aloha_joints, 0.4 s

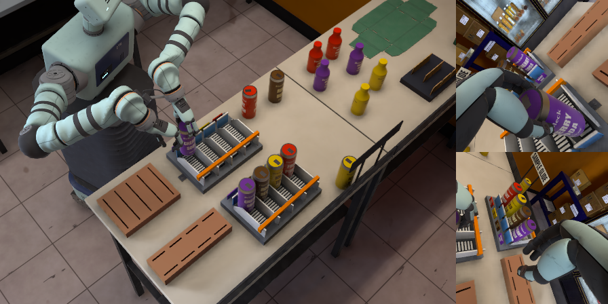R joints 108 83 -62 96 126 -94 50, 552 -261 302, 0 0 -100, 93 36 0, 17, tips 10 25 104, 18 54 106, 3 55 105. L joints 130 26 -89 86 107 -81 100, 515 -130 196, 1 0 -100, -96 27 0, 43, tips 13 -10 105, 21 -66 106, 5 -66 105. Torso joints 179. Base. Camera 1129 -915 1511, -29 49 -82, 86 51 0
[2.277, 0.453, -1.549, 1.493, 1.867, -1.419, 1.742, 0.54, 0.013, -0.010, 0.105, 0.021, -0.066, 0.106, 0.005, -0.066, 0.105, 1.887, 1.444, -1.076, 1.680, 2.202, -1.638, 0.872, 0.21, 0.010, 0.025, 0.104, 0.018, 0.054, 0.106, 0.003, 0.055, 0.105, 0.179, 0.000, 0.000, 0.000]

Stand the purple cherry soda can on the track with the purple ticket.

[2.243, 0.422, -1.592, 1.518, 1.796, -1.394, 1.813, 0.36, 0.014, -0.030, 0.102, 0.020, -0.057, 0.105, 0.005, -0.054, 0.102, 1.888, 1.444, -1.077, 1.682, 2.202, -1.638, 0.874, 0.21, 0.011, 0.024, 0.105, 0.018, 0.054, 0.106, 0.003, 0.055, 0.104, 0.179, 0.000, 0.000, 0.000]
